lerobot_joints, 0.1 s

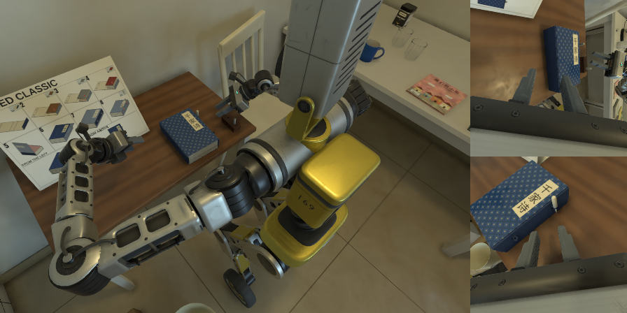R joints 29 45 -42 122 -124 56 -2, 436 -73 86, 43 63 -64, 83 -56 0, 30. L joints 59 80 -66 103 -54 55 -7, 441 274 147, 26 -71 -65, -34 -70 63, 40. Torso joints 344. Base. Camera -126 401 821, 40 -42 -82, -66 -75 6
{"right_j1.pos": 28.7, "right_j2.pos": 44.6, "right_j3.pos": -42.1, "right_j4.pos": 121.9, "right_j5.pos": -124.0, "right_j6.pos": 56.3, "right_j7.pos": -2.4, "right_grip.pos": 28, "left_j1.pos": 58.9, "left_j2.pos": 80.2, "left_j3.pos": -65.6, "left_j4.pos": 103.2, "left_j5.pos": -53.5, "left_j6.pos": 55.4, "left_j7.pos": -7.4, "left_grip.pos": 36, "t1.pos": 344.2, "forward.pos": 0.0, "left.pos": 0.0, "turn_left.pos": 0.0}

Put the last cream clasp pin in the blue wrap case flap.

{"right_j1.pos": 22.8, "right_j2.pos": 56.9, "right_j3.pos": -39.3, "right_j4.pos": 125.8, "right_j5.pos": -109.2, "right_j6.pos": 49.4, "right_j7.pos": -16.2, "right_grip.pos": 28, "left_j1.pos": 58.9, "left_j2.pos": 80.2, "left_j3.pos": -65.6, "left_j4.pos": 103.2, "left_j5.pos": -53.6, "left_j6.pos": 55.4, "left_j7.pos": -7.3, "left_grip.pos": 36, "t1.pos": 344.2, "forward.pos": 0.0, "left.pos": 0.1, "turn_left.pos": 0.0}
